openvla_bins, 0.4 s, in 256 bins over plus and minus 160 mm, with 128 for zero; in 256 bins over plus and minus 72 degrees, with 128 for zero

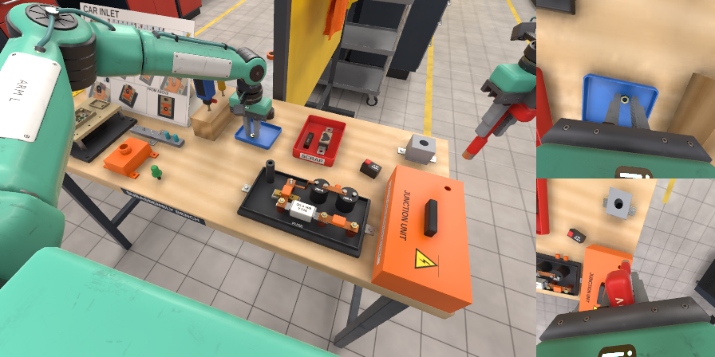R 431 -96 503, 1 64 77, 100 -4 3, 21. L -48 -140 796, 1 64 77, -91 -31 27, 18. Base. Camera 543, 0 -64 -77

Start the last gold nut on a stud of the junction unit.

128 128 128 128 128 128 0 128 128 128 128 128 128 0 128 128 128
